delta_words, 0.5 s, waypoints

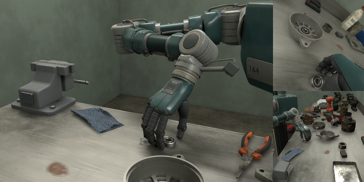R 77 312 547, 0 100 0, -77 0 -64, 52, tips 15 14 125, 21 80 125, 4 81 125, -13 81 121, -28 83 109. Camera 327, 0 33 94, 100 0 0

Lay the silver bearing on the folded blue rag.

R down 2 tipaway 0 close 13t500510500i500492500m500492500r500492500l500492500
